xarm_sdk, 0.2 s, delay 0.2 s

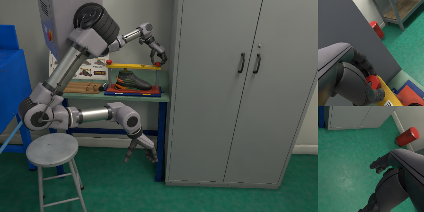R 142 -300 883, -28 -9 -96, 96 6 -29, 96, tips 15 -12 123, 26 105 124, 5 106 125, -16 106 122, -40 102 103. L 598 343 989, 0 0 -100, -73 69 0, 30, tips 21 -23 124, 22 -66 124, 5 -70 125, -12 -43 56, -28 -41 51. Base. Camera -267 -1127 1691, 44 74 -51, 87 -50 4
right.set_servo_cartesian([141.8, -299.6, 882.7, -163.2, 3.9, 94.7])
right.set_gripper_position(850)
right.move_thumb(15.0, -12.1, 123.1)
right.move_index(25.9, 105.4, 124.4)
right.move_middle(5.0, 106.3, 125.3)
right.move_ring(-16.1, 106.2, 121.7)
right.move_little(-39.7, 102.0, 103.2)
left.set_servo_cartesian([597.7, 343.3, 989.3, -179.8, -0.2, -133.5])
left.set_gripper_position(267)
left.move_thumb(21.3, -23.2, 124.0)
left.move_index(22.2, -66.2, 124.3)
left.move_middle(5.0, -70.4, 124.9)
left.move_ring(-11.8, -42.7, 55.7)
left.move_little(-27.8, -40.6, 50.5)
base.move(0.0, 0.0, 0.0)

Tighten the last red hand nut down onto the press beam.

right.set_servo_cartesian([142.6, -299.0, 882.7, -163.2, 3.8, 94.7])
right.move_thumb(15.0, -12.0, 123.1)
left.set_servo_cartesian([599.3, 345.0, 990.3, -179.8, 0.0, -133.5])
left.set_gripper_position(434)
left.move_thumb(14.3, -15.4, 124.1)
left.move_index(23.3, -78.3, 125.1)
left.move_middle(5.0, -78.6, 125.4)
left.move_ring(-11.6, -40.7, 63.1)
left.move_little(-27.6, -38.6, 56.8)
base.move(0.0, -0.2, 0.0)
